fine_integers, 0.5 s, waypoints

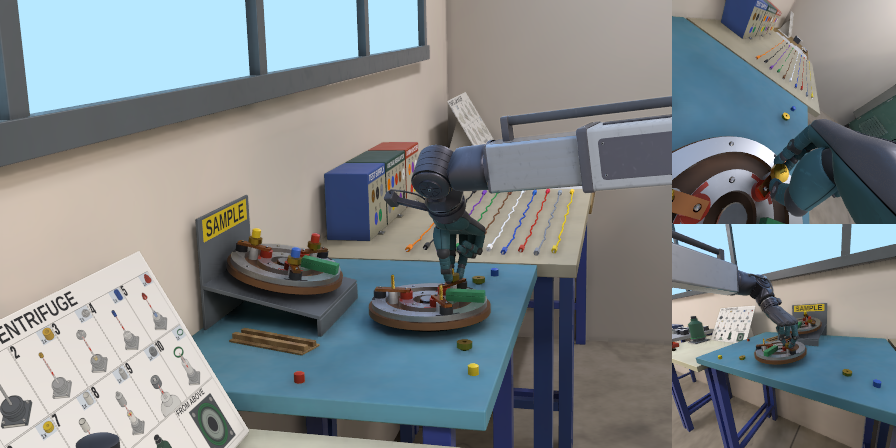R 632 -241 923, 1 0 -100, -21 -98 -1, 16, tips 15 31 121, 24 62 123, 6 63 123, -8 28 65, -16 31 56. Base. Camera 368 1379 1369, 28 -94 -21, -96 -27 -4
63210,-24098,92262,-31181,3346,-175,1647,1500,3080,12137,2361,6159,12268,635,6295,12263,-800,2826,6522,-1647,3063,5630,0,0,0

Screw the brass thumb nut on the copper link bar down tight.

63135,-24147,92328,-26236,17235,-25,182,1637,4598,11563,2208,5357,12084,580,5344,11876,-814,2842,6404,-1585,3073,5764,-16,13,2
